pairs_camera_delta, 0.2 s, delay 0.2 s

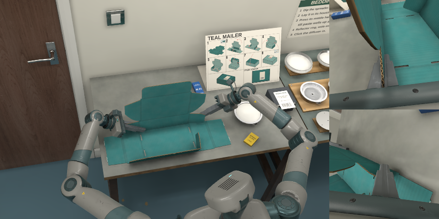R 190 25 1997, -75 42 50, 63 24 74, 0. L -110 94 1964, 81 19 56, 23 77 -60, 3. Base. Camera 1623, 5 -62 -78

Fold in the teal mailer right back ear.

R: position x=-61 y=+66 z=-54 rotation rx=+2.5 ry=-0.9 rz=-0.3 | L: position x=+4 y=-1 z=+1 rotation rx=+0.2 ry=-0.3 rz=+0.1 grip=-3 | base forward=+0 left=+0 turn_left=+0.0
